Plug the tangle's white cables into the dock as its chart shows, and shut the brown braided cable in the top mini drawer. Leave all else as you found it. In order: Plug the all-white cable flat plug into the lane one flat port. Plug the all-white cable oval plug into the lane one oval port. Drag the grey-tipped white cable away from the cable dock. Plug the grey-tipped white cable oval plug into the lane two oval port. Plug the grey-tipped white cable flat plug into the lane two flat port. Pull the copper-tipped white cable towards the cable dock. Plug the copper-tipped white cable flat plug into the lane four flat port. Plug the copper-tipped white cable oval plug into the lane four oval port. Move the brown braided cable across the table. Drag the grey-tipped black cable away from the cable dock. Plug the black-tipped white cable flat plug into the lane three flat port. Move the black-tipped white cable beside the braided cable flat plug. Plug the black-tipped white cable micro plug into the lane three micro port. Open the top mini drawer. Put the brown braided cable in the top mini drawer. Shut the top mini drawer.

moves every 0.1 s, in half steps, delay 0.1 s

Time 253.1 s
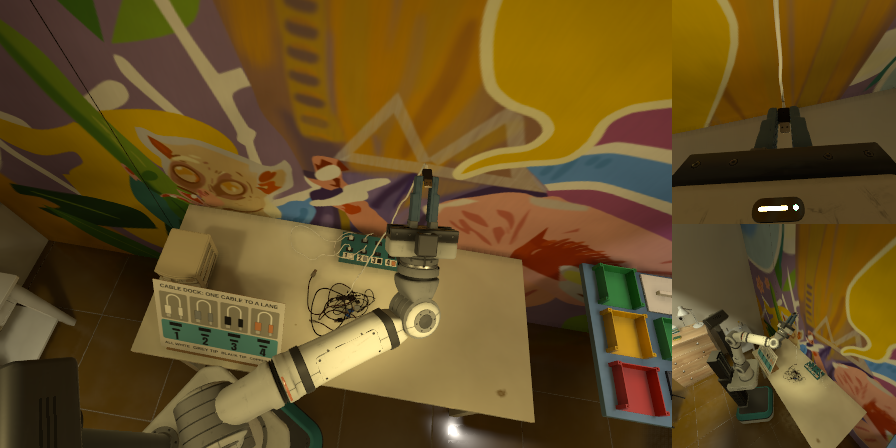C561 R540636343503438578400500503014e455679256

R501548503
R501418503
R501316503
R500280500
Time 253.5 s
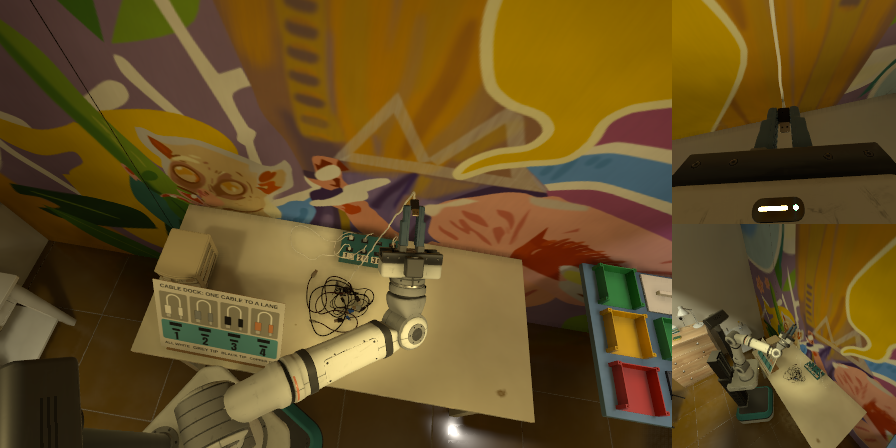C561 R541648343502438579400500502014e456679257

R501304498
R503332499
R501378498
R499470496
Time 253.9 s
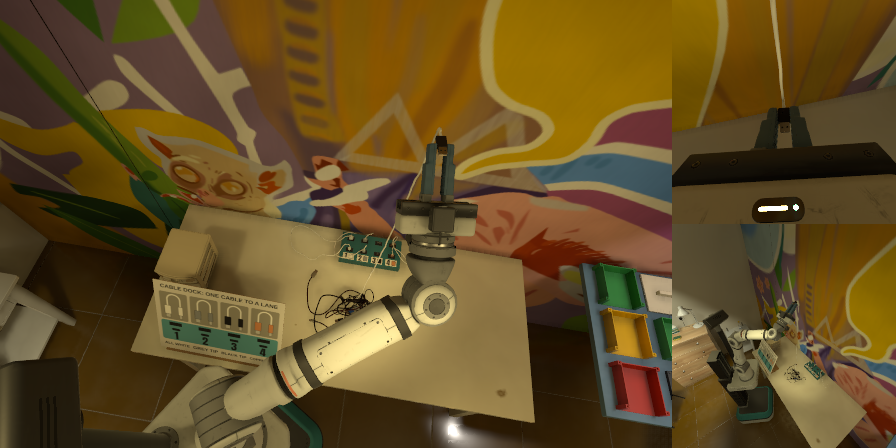C561 R541607343501439579400500502014e463680260

R499536497
R498534499
hold
hold
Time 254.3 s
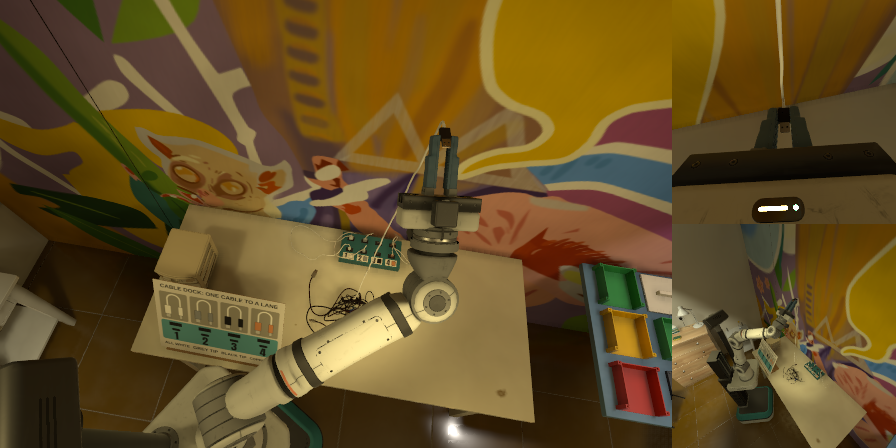C561 R540606343502438579400500502014e462680260

hold
hold
hold
hold
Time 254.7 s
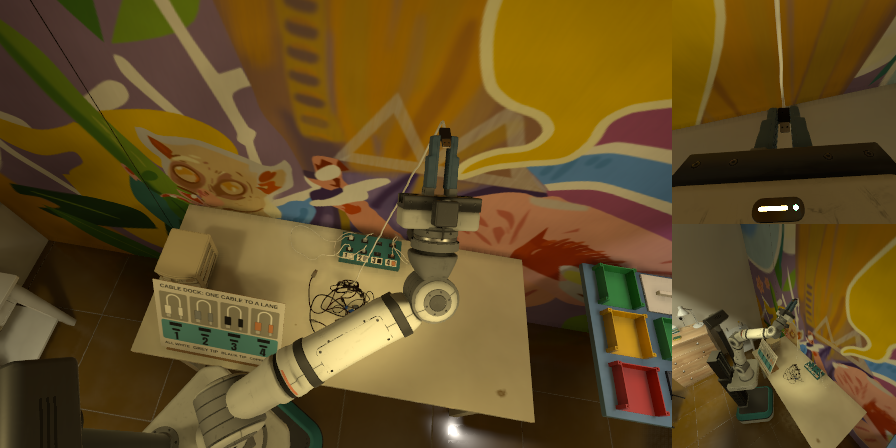C561 R540606343502439579400500502014e462680260

hold
hold
hold
hold
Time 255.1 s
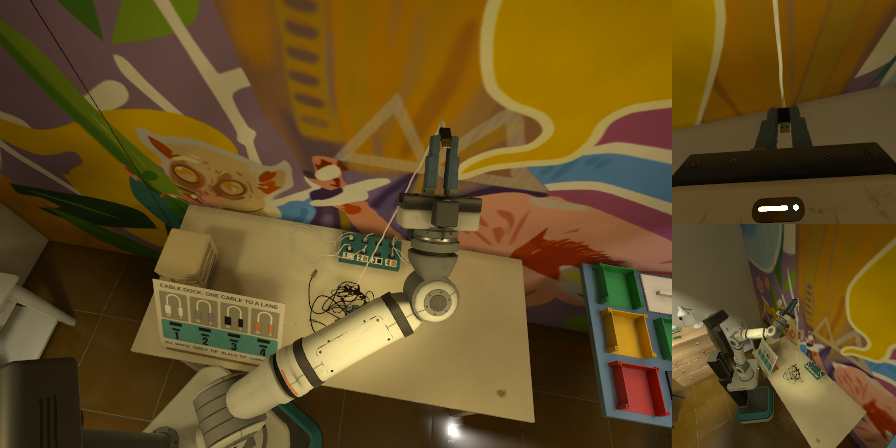C561 R540606343502439579400500502014e462680260

hold
hold
hold
hold
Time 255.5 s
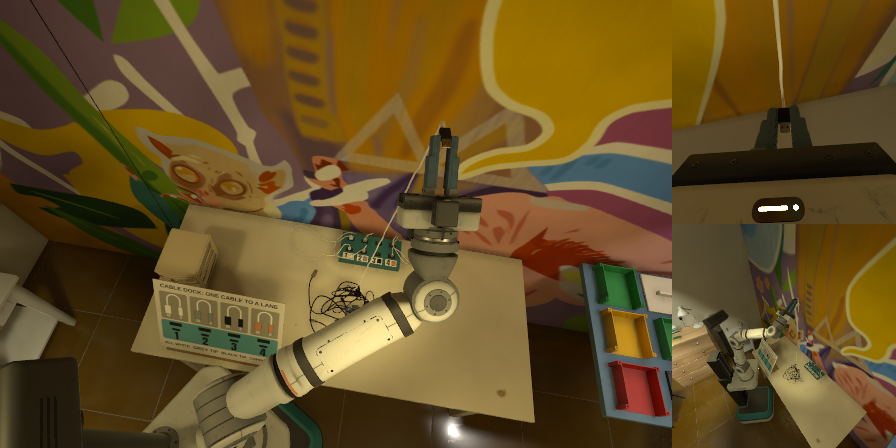C561 R540606343502439579400500502014e462680260

hold
hold
hold
hold
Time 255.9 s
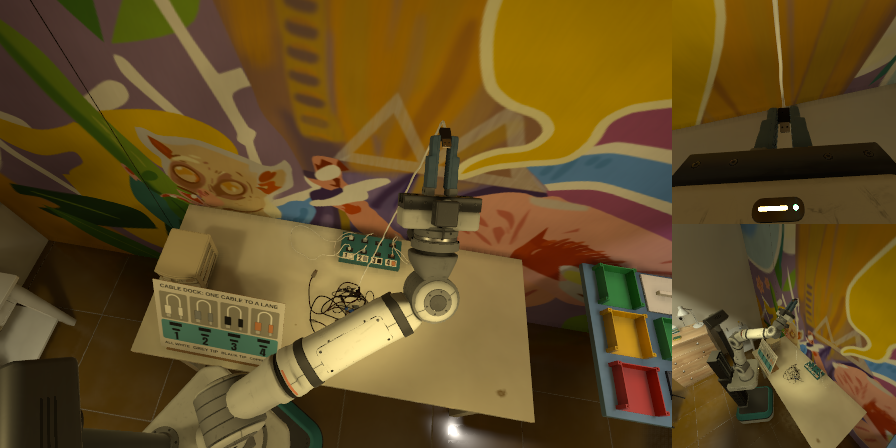C561 R540606343502439579400500502014e462680260

R500578500
R500656500
R498694499
R499714502
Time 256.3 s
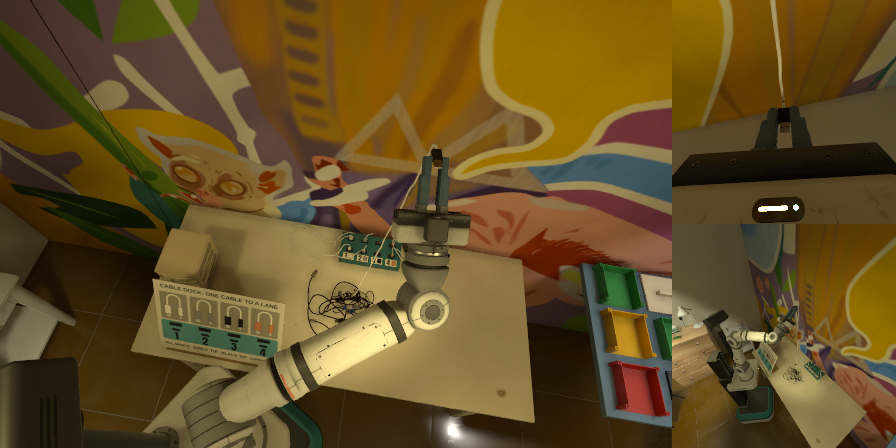C561 R541623343502438579400500503014e457679257

R500676500
R498586499
R497466501
R499352502
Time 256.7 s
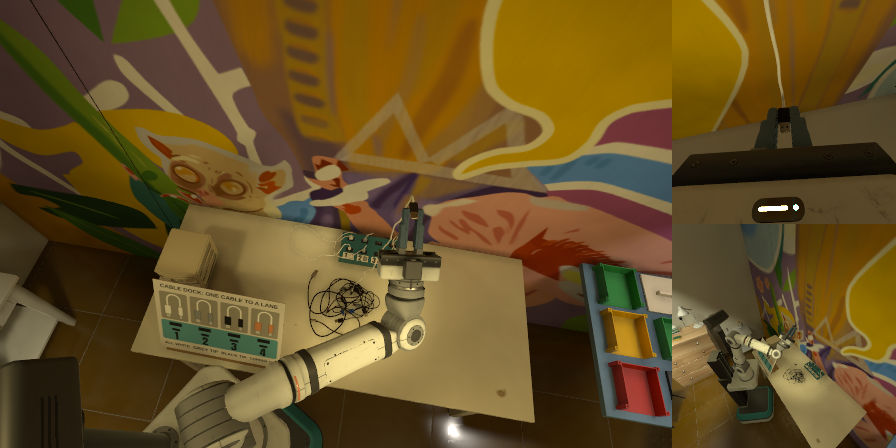C561 R541656343502438578400500503014e456679257

R500286500
R501292498
R501322496
R503346499
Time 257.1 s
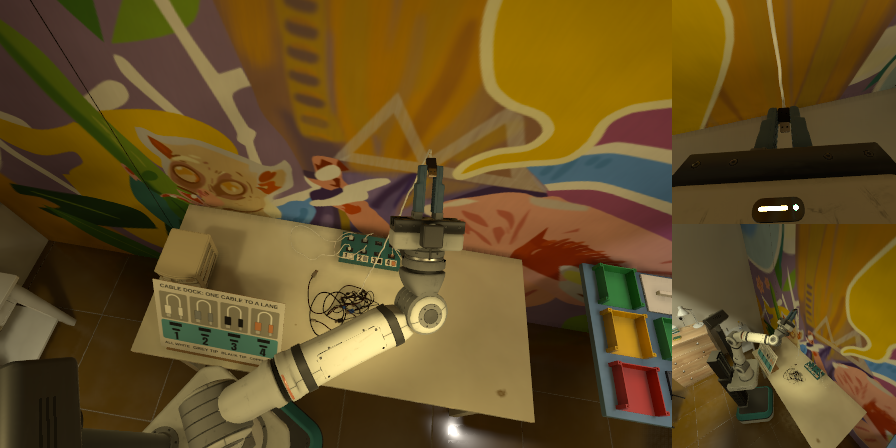C561 R540619343501439579400501502014e459679258

R501402498
R501470498
R499552497
R498616499
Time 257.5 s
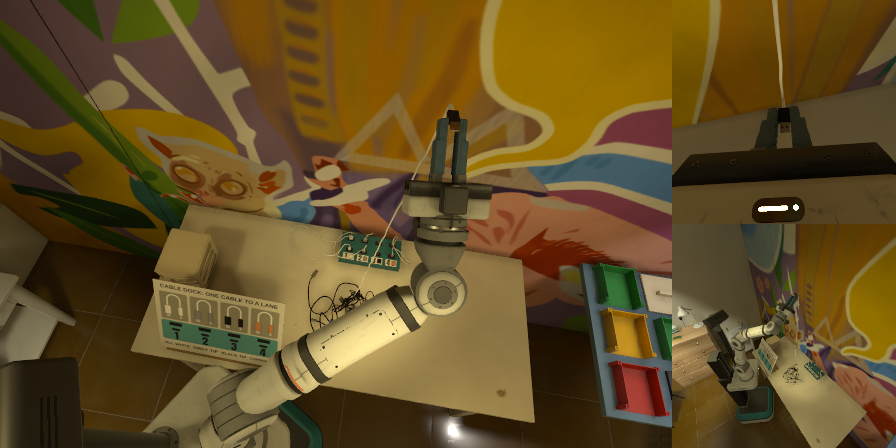C561 R541598343502439579400500502014e467681262

R498648499
R499670502
R501708503
R499708502
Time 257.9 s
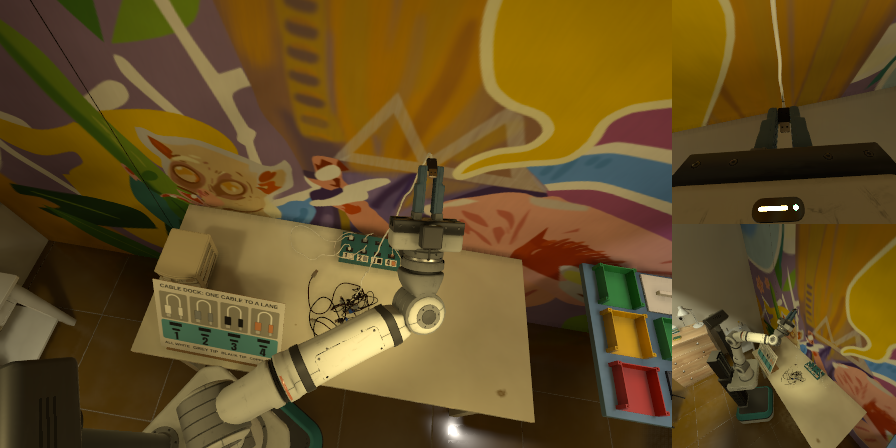C561 R540628342502438578400500503014e456679257

R501626503
R501510503
R501384503
R500296500
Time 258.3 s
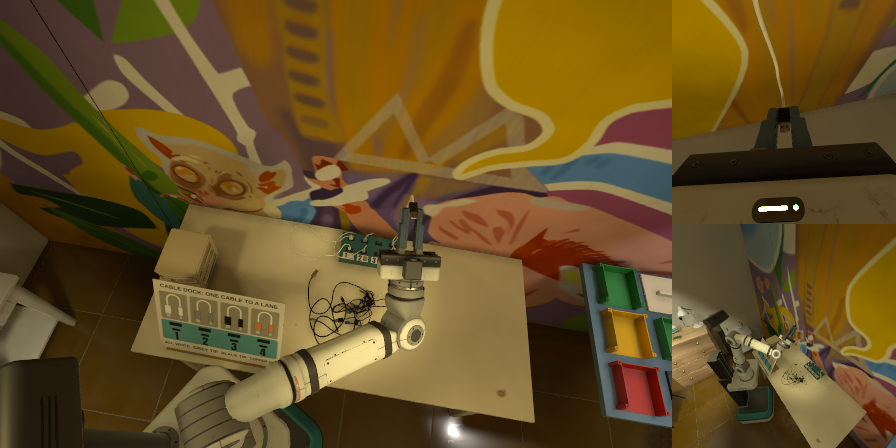C561 R541654343502438578400500502014e456679257

R501284498
R501314498
R503338499
R501406498
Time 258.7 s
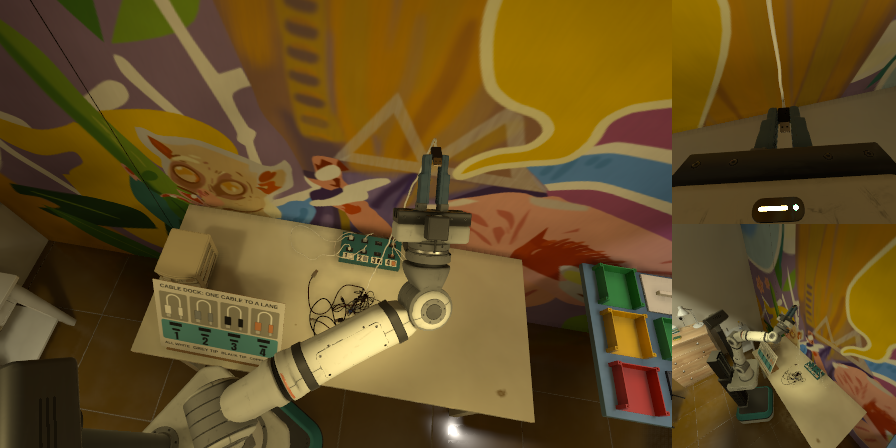C561 R540612343501439579400501502014e460680259

R501502498
R501540498
R498524499
hold
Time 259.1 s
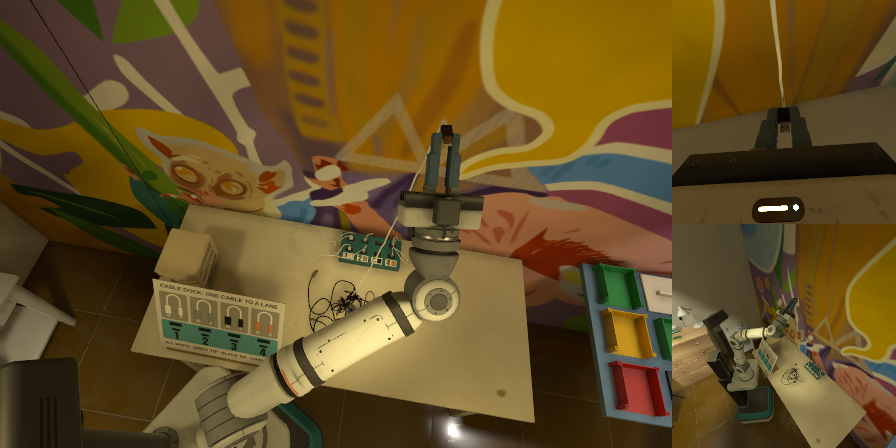C561 R540605343502438579400500503014e463680260

hold
hold
hold
hold
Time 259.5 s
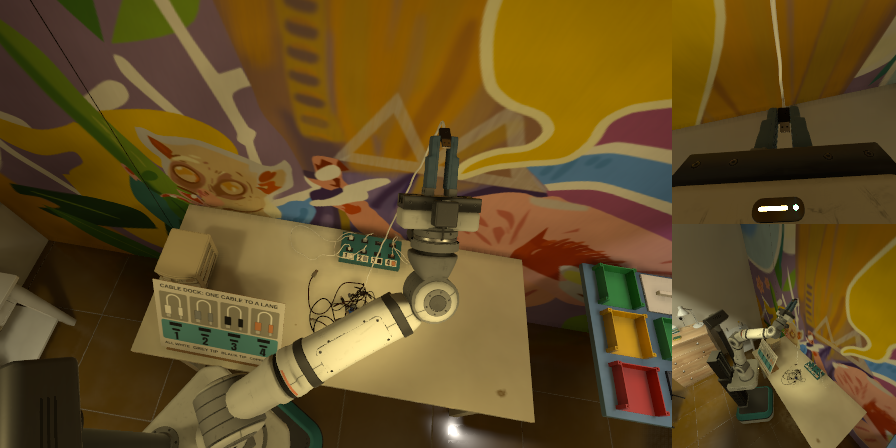C561 R540606343502439579400500502014e462680260

hold
hold
hold
hold
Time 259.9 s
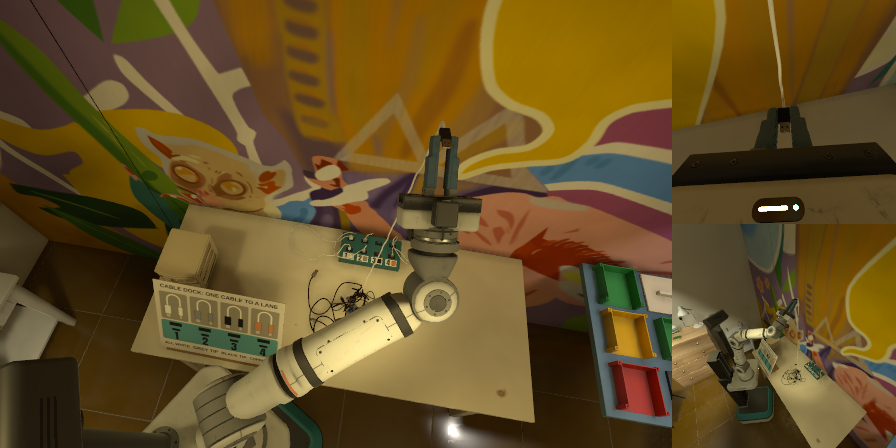C561 R540606343502439579400500502014e462680260

hold
hold
hold
hold
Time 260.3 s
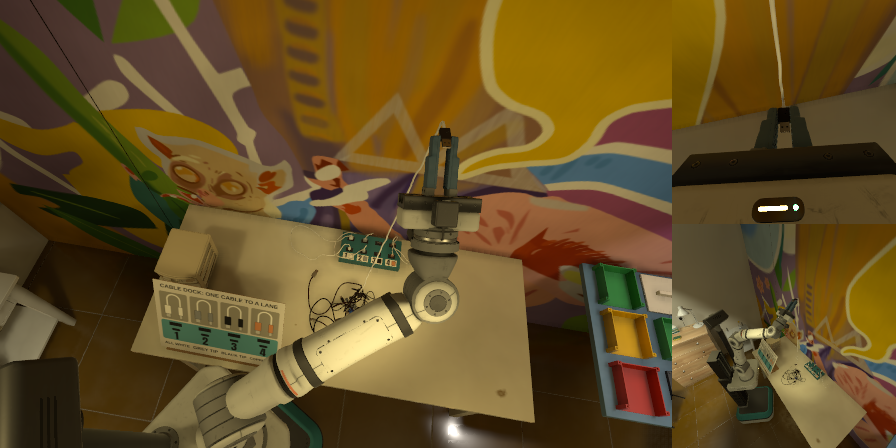C561 R540606343502439579400500502014e462680260

hold
hold
hold
hold
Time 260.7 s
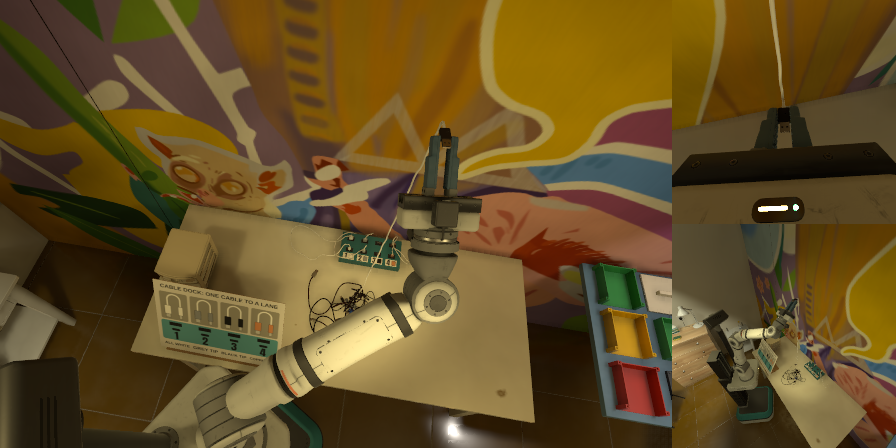C561 R540606343502439579400500502014e462680260

R500576500
R500656500
R498696499
R499714502
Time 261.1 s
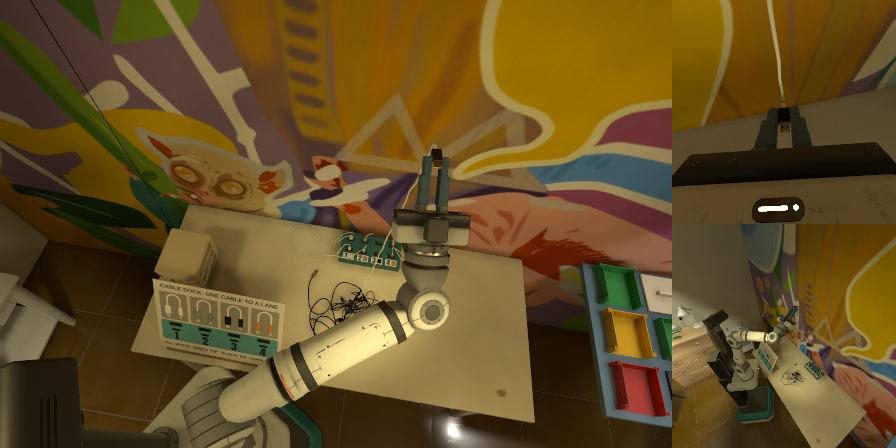C561 R541622343502438579400500503014e457679257

R499676502
R499586502
R499466502
R500350500
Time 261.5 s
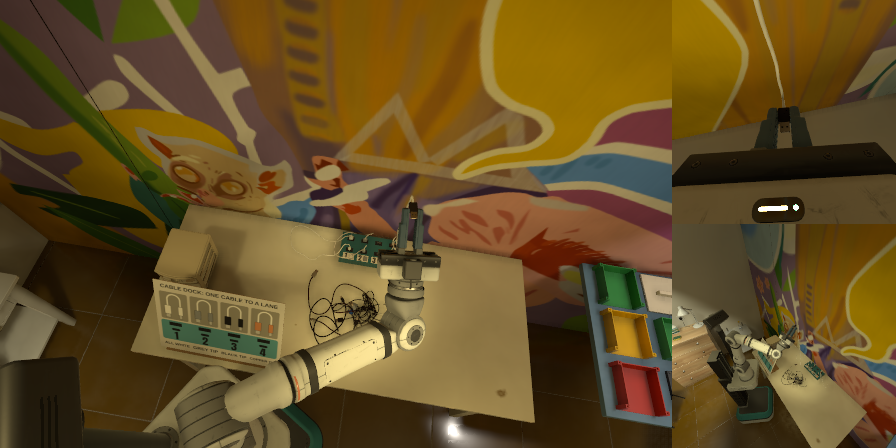C561 R541656343502438578400500503014e456679257

R500284500
R499292497
R501324498
R503348497
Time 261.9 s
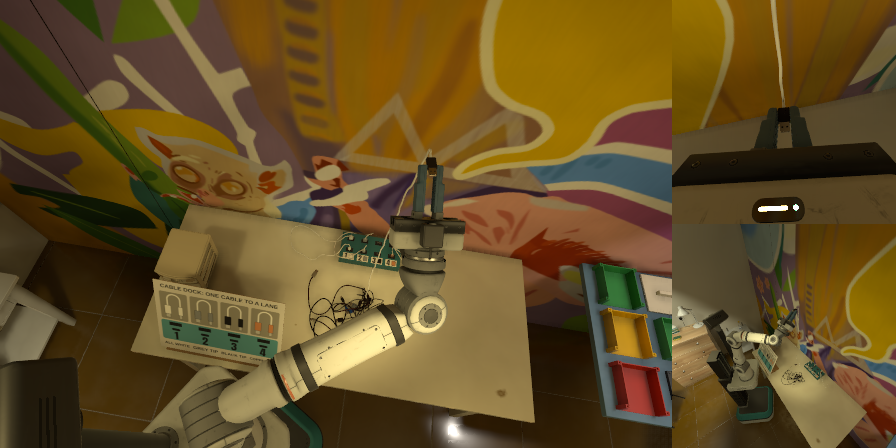C561 R540619343501439579400501502014e459679258

R501402498
R501470498
R498550499
R498616499
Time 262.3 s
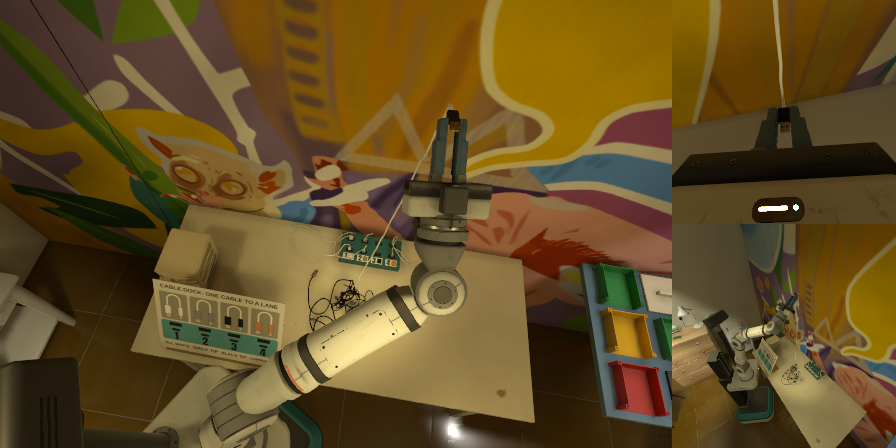C561 R541598343502439579400500502014e467681262

R498648499
R500670500
R501708503
R499708502
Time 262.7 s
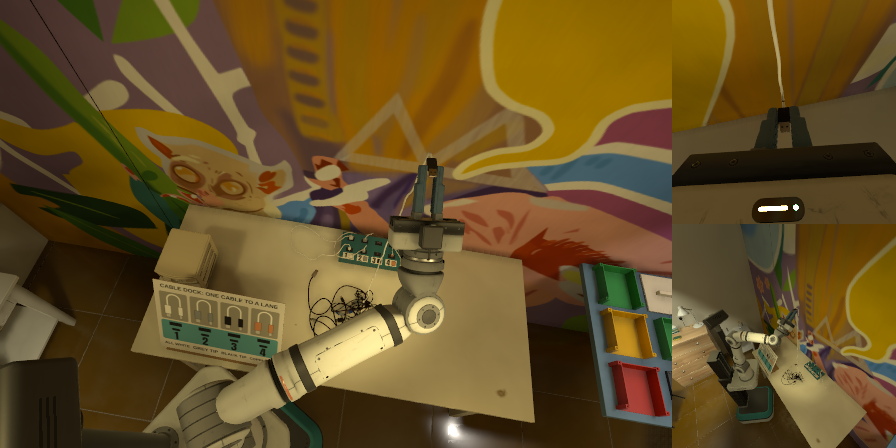C561 R540628343502438578400500503014e456679257

R499626502
R501510503
R501382503
R502296501
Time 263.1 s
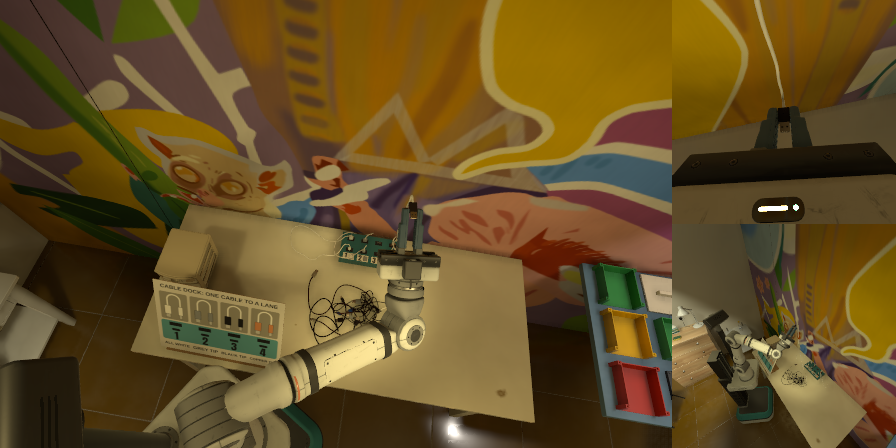C561 R541654343502438579400500502014e456679257

R501284498
R501314498
R503338499
R501406498
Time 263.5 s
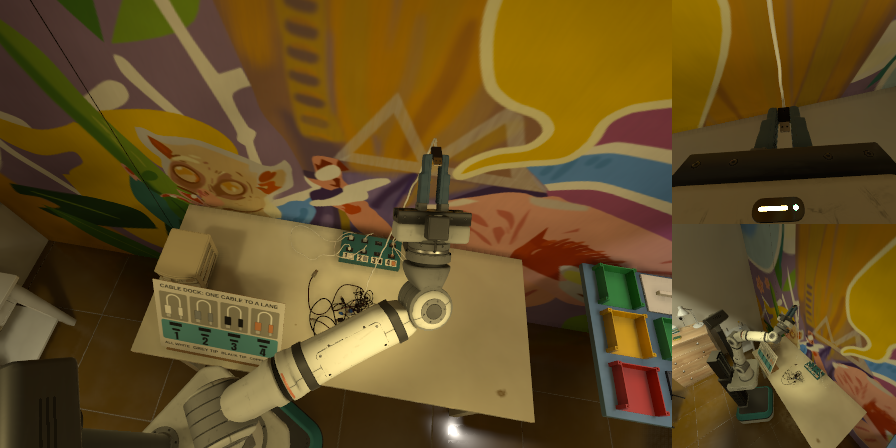C561 R540612343501439579400501502014e460680259

R501502498
R499540497
R498524499
hold
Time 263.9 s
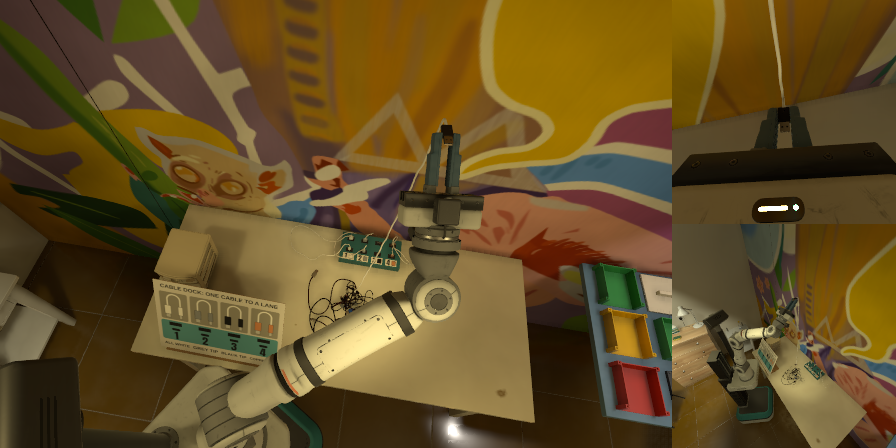C561 R540605343502438579400500503014e463680260

R502500501
hold
hold
hold
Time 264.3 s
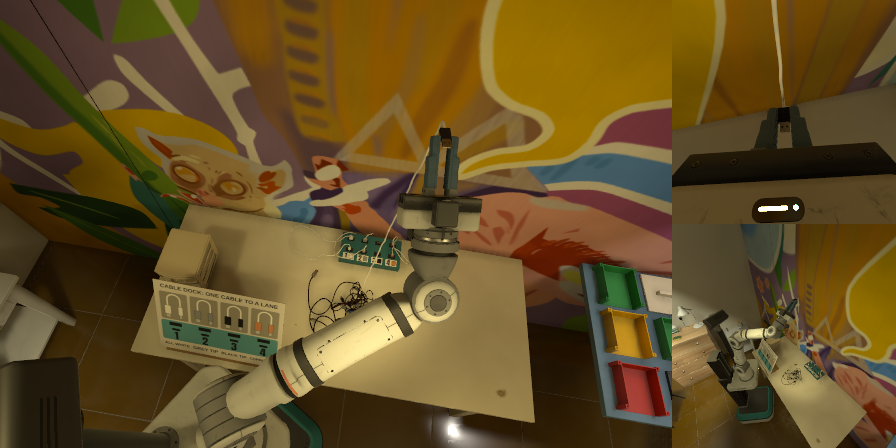C561 R540606343502439579400500502014e462680260

hold
hold
hold
hold
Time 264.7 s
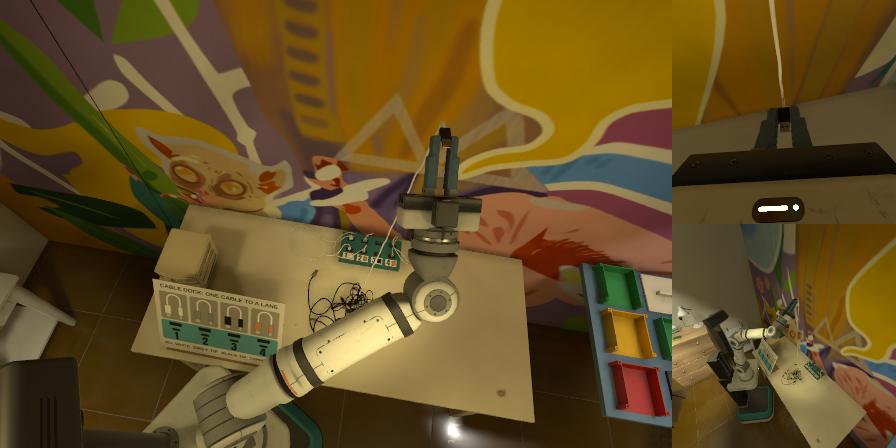C561 R540606343502439579400500502014e462680260

hold
hold
hold
hold
